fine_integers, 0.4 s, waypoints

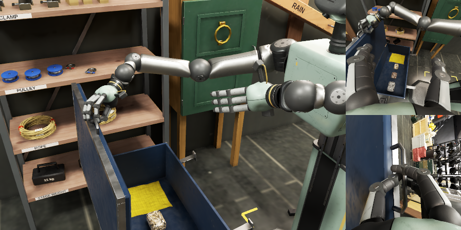R 856 -250 1161, 68 60 -42, 49 6 87, 1, tips 0 -8 143, 23 -15 133, 0 11 145, -23 6 144. L 461 62 1332, 16 -91 -39, -99 -17 1, 126, tips 0 76 145, 23 -74 147, 0 -74 147, -23 -74 147. Camera 935 798 1761, -30 -81 -50, -94 35 0
85645,-24971,116099,12973,20389,14849,118,0,-802,14275,2303,-1510,13318,0,1086,14531,-2303,576,14434,46104,6197,133245,16537,-13841,10839,12610,0,7575,14485,2303,-7410,14652,0,-7410,14652,-2303,-7409,14652

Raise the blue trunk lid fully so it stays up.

85919,-25773,116503,13080,20234,14799,2404,0,-2201,14515,2303,3136,14773,0,1980,14647,-2303,1967,14647,46340,6048,133177,16548,-13846,10824,12610,0,7575,14485,2303,-7410,14653,0,-7410,14653,-2303,-7409,14653
